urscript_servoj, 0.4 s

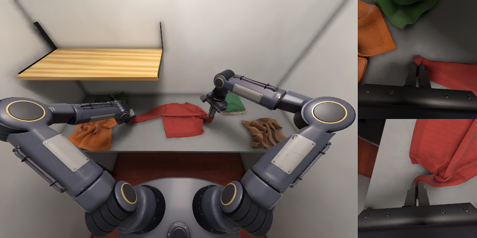R joints 31 42 61 90 -53 83 -79, 490 -186 947, -2 3 -100, 87 49 0, 4. L joints 34 37 30 105 -85 43 84, 531 340 829, 37 23 -90, 54 -84 1, 5. Torso joints 462. Base. Head 0 52. Camera 48 0 1468, 61 0 -79, 0 -100 0
servoj([0.5370, 0.7395, 1.0639, 1.5753, -0.9178, 1.4427, -1.3734]) # right
rq_move(245) # right
servoj([0.5859, 0.6493, 0.5254, 1.8308, -1.4793, 0.7433, 1.4586]) # left
rq_move(244) # left
set_torso([0.462])
set_base([0.000, 0.000, 0.0000])
set_head([-0.0004, 0.9082])

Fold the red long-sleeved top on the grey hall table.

servoj([0.5210, 0.7810, 1.1082, 1.6027, -0.9882, 1.4672, -1.5991]) # right
rq_move(255) # right
servoj([0.5859, 0.6504, 0.5244, 1.8311, -1.4815, 0.7425, 1.4604]) # left
rq_move(239) # left
set_base([0.000, 0.000, 0.0001])
set_head([0.0023, 0.9064])
